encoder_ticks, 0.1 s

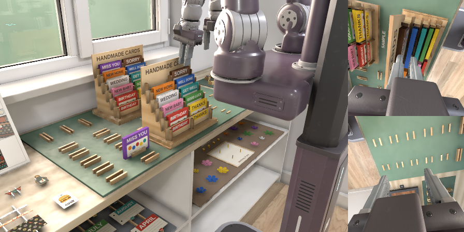R joints 9 14 22 107 0 37 -100, 411 -244 1020, 0 0 -100, 100 1 0, 70. L joints -34 16 19 111 -10 27 -47, 380 -1 1013, 15 0 -99, -99 -1 -15, 14. Torso joints 752. Base. Camera -298 857 1289, 59 -69 -42, -76 -65 1
2151,2210,2293,3260,2053,2474,914,70,1666,2228,2262,3314,1929,2361,1512,14,752,0,0,2048

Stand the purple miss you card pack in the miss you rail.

2151,2207,2305,3252,2053,2473,914,70,1713,2198,2254,3361,1956,2356,1444,14,754,0,0,2048
